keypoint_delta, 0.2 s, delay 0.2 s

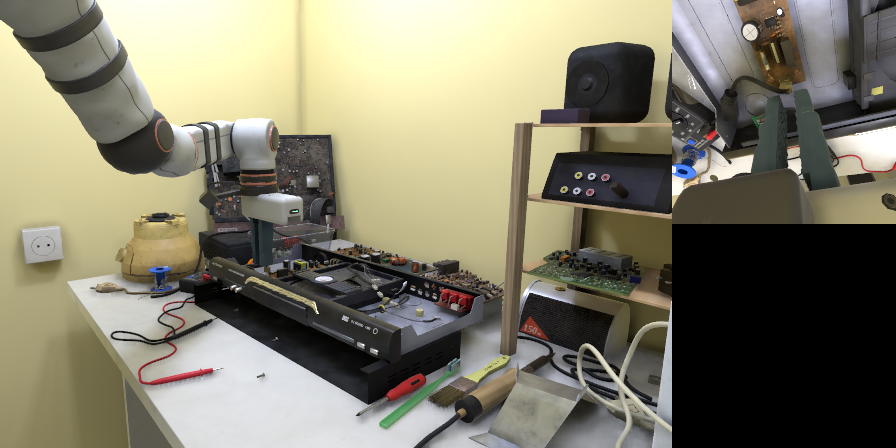R -134 230 871, 0 100 0, 66 0 -75, 11. Camera 1070, 0 19 98, 100 0 0

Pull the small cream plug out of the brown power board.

R500501500507499491492499508
